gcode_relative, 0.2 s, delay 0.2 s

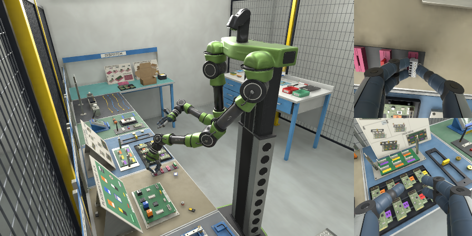R 439 -429 1073, 80 -18 -57, -23 -97 0, 30, tips 0 -24 145, 12 23 146, -12 23 146. L 553 -136 894, -2 0 -100, 98 17 -2, 8, tips 0 13 145, 12 -12 147, -12 -12 147. Base. Camera 701 1094 1866, -23 -87 -43, -96 28 -5

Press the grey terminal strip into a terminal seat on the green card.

T1 G91 G1 X0.0 Y0.0 Z0.0 A0.0 B0.0 C0.0 S30.0
T2 G91 G1 X1.3 Y11.1 Z15.6 A-1.7 B-1.6 C-0.5 S0.0
